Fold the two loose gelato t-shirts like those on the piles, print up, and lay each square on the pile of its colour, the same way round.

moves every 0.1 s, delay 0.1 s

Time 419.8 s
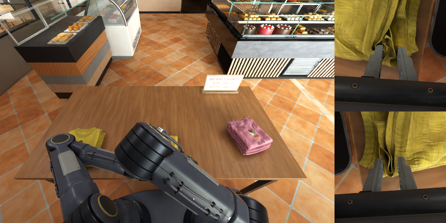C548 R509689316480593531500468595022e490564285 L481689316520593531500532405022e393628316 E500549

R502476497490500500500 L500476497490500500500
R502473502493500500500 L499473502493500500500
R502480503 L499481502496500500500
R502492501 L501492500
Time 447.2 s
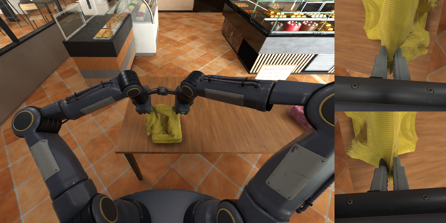C548 R510622364480591536499463593008e576543290 L482622364520591536501536407008e399586315 E500549

R505496534508499500500 L500495532508498501500e508503508
R505495538509498500500 L501495534509498500500e509505509
R504495541509498500500 L500495537509498500500e508505508
R504495541509499500500 L499495538510498500500e509504508
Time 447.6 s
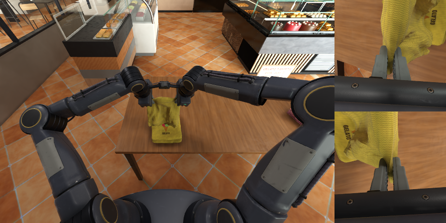C548 R512620380478586546497453588008e575546297 L482620379519587547503547412008e403587319 E500549

R503496540509499500500 L498496539510498501500e509504508
R502497541509499501500 L498497539510498501500e509505508
R501498541509499501500 L498497539509499500500e510506509
R501498540508500500500 L497497539508500500500e510507509
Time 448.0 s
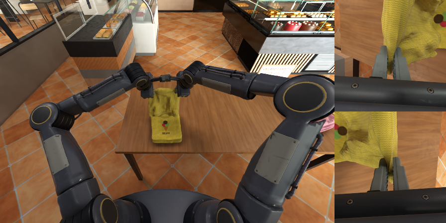C548 R513619396477581554496444583008e574550303 L482619394517581556504557418008e406589321 E500549

R500498540508500500500 L496498539507500501500e512508510
R499498541508500500500 L496498540507499501500e513508510
R499498540508501500500 L496498540508499500500e513508510
R498497539507501500500 L495497540508499500500e514508510
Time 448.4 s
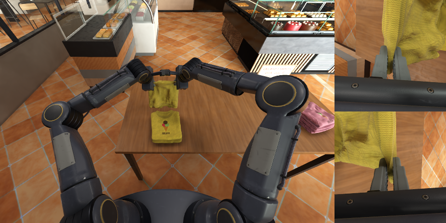C548 R512619412476575562496436577007e570557312 L481619411517575563504564423008e410592325 E500549

R498498535507500500500 L495498536507500501500e514510510
R498498531506500500500 L496498531506500501500
R499498523505501500500 L497498523505500500500
R499498515 L497498515504499500500
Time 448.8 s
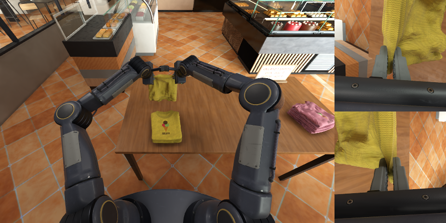C548 R510619427476570567496430571007e566564320 L480619425516570569503570429008e416595329 E500549

R500498507 L497498507
R501498502502500500500
hold
hold
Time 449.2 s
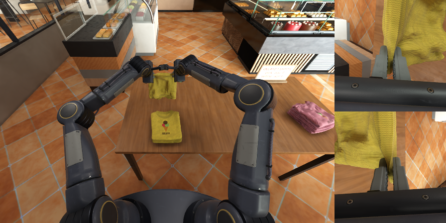C548 R510619430476568569496428570007e564567322 L479619428516568571503572430007e418596330 E500549

R501499498
hold
hold
R501499498 L499500499
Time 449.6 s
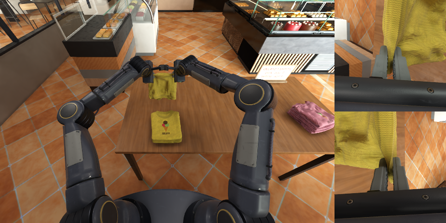C548 R510619430476568569496428569007e564567322 L479619428516568571503572430007e418596330 E500549

R501505498e500509502 L499505499e501509501
R502513498e500518502 L499513498e501517501
R502522499e500525502 L499522498e500524500
R501526499e499526502 L498526499e499525500
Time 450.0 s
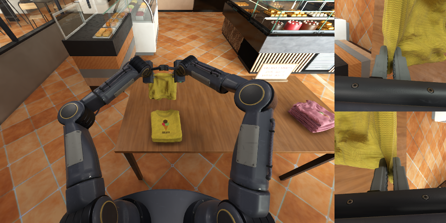C548 R510619430476568569496428569007e564566322 L479619428516568571503572430007e418595330 E500549

R501525498e499525502 L498525499e500525500
R501524498e499524501 L499524498e500525500
R502521498e499524501 L499521498e500524501
R501519498e499524501 L498518499e501522500
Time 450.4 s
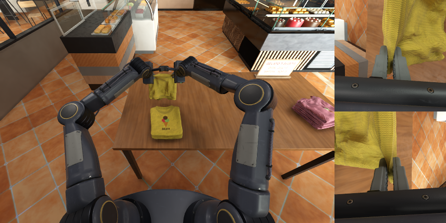C548 R510621430477568569496428569007e564566322 L479621428516568571503572430007e418595330 E500549

R501512498e499521501 L498512499e502518500
Re499511501
hold
hold
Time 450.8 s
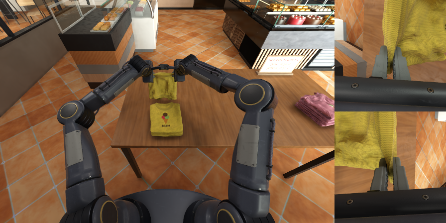C548 R510618430476568569496428569007e564567322 L479618428516568571503572430007e418596330 E500549

hold
hold
hold
hold
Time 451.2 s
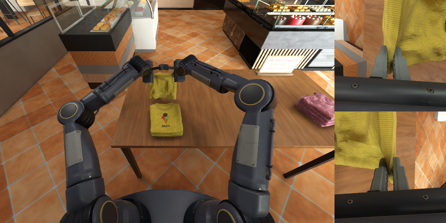C548 R510619430476568569496428569007e564567322 L479619428516568571503572430007e418596330 E500549

hold
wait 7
L499499498
R501501497 L499501497
R502504496 L499504496
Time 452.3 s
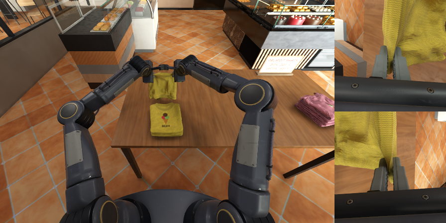C548 R510619430476568569496428569007e564567322 L479619428516568571503572430007e418596330 E500549

R502507494 L499507494
R502509492500501500500 L499509492
R502511489 L499511489
R502512486 L499512486
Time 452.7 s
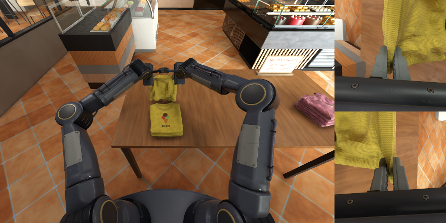C548 R510622428477568569496428570007e564566321 L479622426516568571504572431007e416597329 E500549

R503510481 L499510481e487506495
R503506477 L499507477
R503503474 L500504474501500500500
R503502473501500500500 L500501473
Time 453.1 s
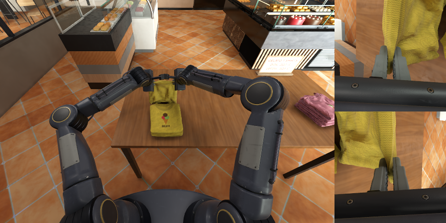C548 R511627420477568569496428569007e566562318 L480627419516568571503572431007e411598327 E500549

R504501472 L501501472
R504501472501501500500 L500501473501499500500e489499493
R503501473501501500500 L500501473
R503502473502501500500 L500503473502500500500
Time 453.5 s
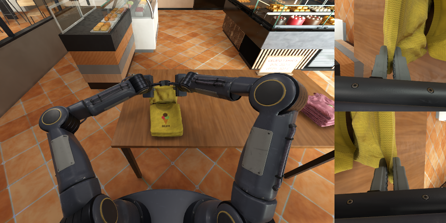C548 R512628408476567570497427568007e565552309 L480628407516567573504573432007e405596323 E500549

R504504474502501500500 L501504473
R503506474502500500500e486485483 L501506474502499501500e491501494
R504509474502500500500e489488486 L501507475503499501500
R504511474502501500500e500493491 L501510475
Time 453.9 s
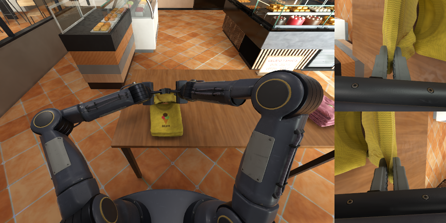C548 R512629400476565572497425566007e561547303 L481630398516565574503575434007e402596321 E500549

R504511475503501500500e513500497 L501510475503500500500
R504511476503501500500 L501511476503500500500
R503512477504501500500 L501513477504500500500
R503513478505500500500 L500514478504499500500
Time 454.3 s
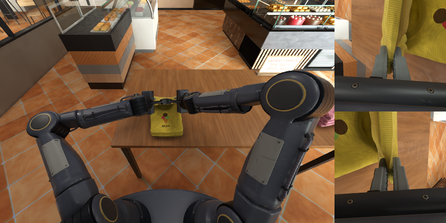C548 R513634390477562575497423563007e564546301 L482634389516562577503578437007e398597319 E500549

R503515479505500501500 L500516479505499501500
R503516480505500501500 L501516479505500501500
R502516481505501501500 L500517480505500500500e497515500
R502517481506501500500 L500517480505499500500e498519502
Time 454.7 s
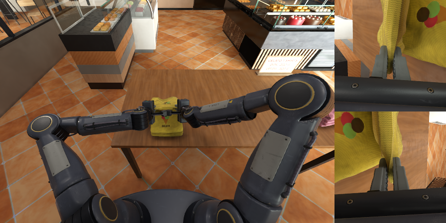C548 R514641382476557579497419558007e572550304 L482641381516556581503582443007e397600318 E500549

R502516482506500500500 L500517482505499501500
R503516482506500500500 L501517483506500501500
R502515484506501501500 L501515485506500500500
R502514486505501501500 L500513486505500500500
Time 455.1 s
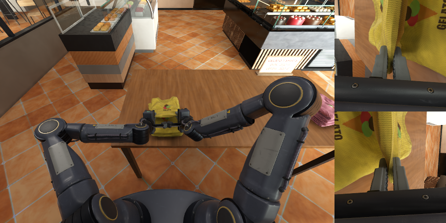C548 R514648376476551583497414552007e575556310 L483648374516550585502586449007e396608319 E500549

R502512489504500500500e509521515 L499511488504499500500
R501510490504500500500e518529516 L500510490503499500500
R501509492503500500500e531540516 L500508493503500500500
R502505494e538546511 L500505495
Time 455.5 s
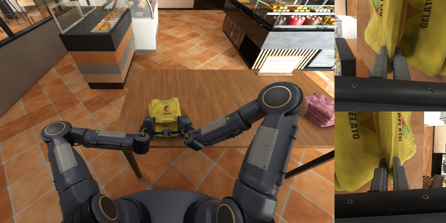C548 R514653371476546585498412547007e578565317 L483653370515546588503588453007e397613320 E500549

R502501497502501500500e528534507 L500502496
hold
hold
hold
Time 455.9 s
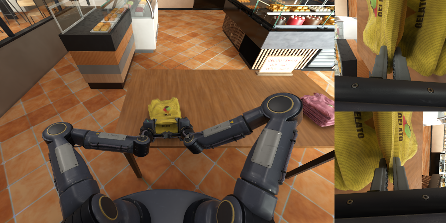C548 R514654371476545586498411545007e588578320 L483654369516545588502589454007e397615320 E500549

R502499499
R502499499500500500500 L499499499
R502500497499500500500 L500500496
R502501494 L500501494499499500500
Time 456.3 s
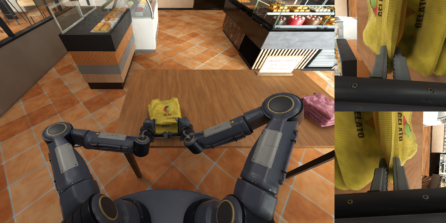C548 R514654371476545586498411546007e589578320 L483654369516545588502589454007e397615320 E500549

R502502491498501500500 L500502491498499500500
R502502489497501500500 L501502490498500500500
R502502488497500500500 L501503489498500500500
R503502489498500500500 L501503488497500500500
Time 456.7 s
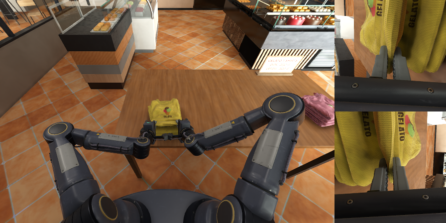C548 R515655367476548585498413549007e589577320 L483655366516547587503588452007e397615321 E500549

R503502490498500500500 L501502490497500500500
R502502492 L501501492e502502501
R501501495499501500500 L500501495e500504500
L500500497e499503500
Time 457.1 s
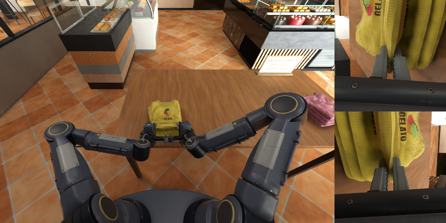C548 R515656364476550583498414551007e590577319 L484656362516550585503586449007e398615321 E500549

Le500501500
hold
hold
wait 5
R501497500500500500508 L500498500499500500510
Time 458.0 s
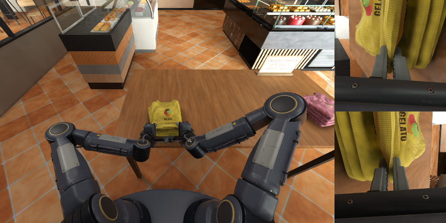C548 R515656364476550583498414551007e589577319 L484656362516550585503586449007e398616321 E500549

R501496501500500500516 L500496501499500500515
R501495501 L499495501
R501495501500500499524 L499495501500500501524
R500494502 L500495501
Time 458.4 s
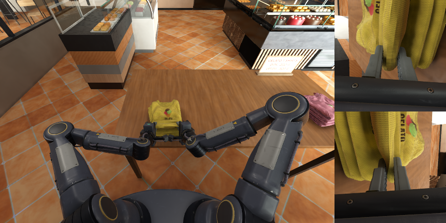C548 R515655364476551583498414552017e589576318 L484655363516551585503585448027e398615321 E500549

R499495502500500500500 L501495502
hold
R500498498 L500498499
R501499495499500500500 L500500495
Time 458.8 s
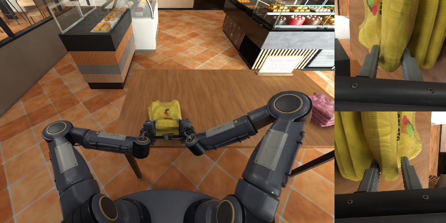C548 R515654365476551583498414552031e589574317 L484654364515551585502585448031e398613321 E500549

R501500491 L501500490499500499500
R501502486497500500500 L501501485497500499500
R501502481496500500500 L502501482496500500500e503504503
R501501479495500500500 L502502480495500500500e504504504
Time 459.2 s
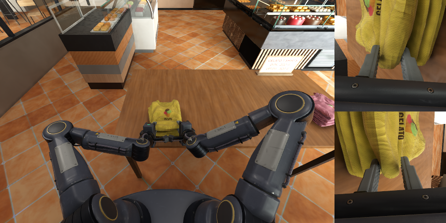C548 R516654361476553581498416554031e589573317 L484654359516553583503584446031e398613321 E500549

R501501479495500500500 L502501479495500500500
R501498480493500500500 L501498479493500500500
R501495481491500499500 L501495481491500500500
R501490485490500499500 L501490485490500499500
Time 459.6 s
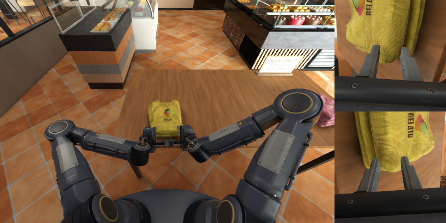C548 R516654353476560576498421562031e589569314 L485654351516560578503579439031e399614322 E500549

R501486488491500499500 L501486489491500499500
R501486492493500500500 L501487493493499500500e500490500
R500490495495500500500 L501490495495500500500e501494499
R500495498 L501494497e498497499
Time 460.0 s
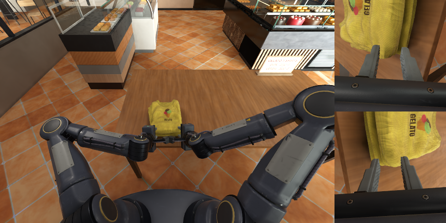C548 R517649349477569569497429570031e588558304 L485649347516569571504571430031e399608322 E500549

Le499498499
hold
R500500499
R500499499500500500504 L500499500500500500504
